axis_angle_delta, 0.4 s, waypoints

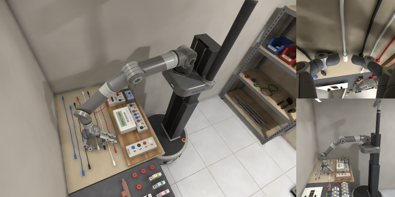R 714 180 869, -11 48 -87, -99 6 15, 24, tips 0 -25 157, 30 125 157, 0 22 160, -30 125 157. Base. Camera 697 678 1952, -34 -55 -76, -91 40 11

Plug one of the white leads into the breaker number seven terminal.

position: -0.1 0.0 -0.2; rotation: -0.92 0.39 0.00 0.5; gripper: 2.2; thumb: 0.0 0.2 0.0; index: 0.0 0.0 0.0; middle: 0.0 -0.2 0.0; ring: 0.0 0.0 0.0
base: 0.0 0.0 0.0
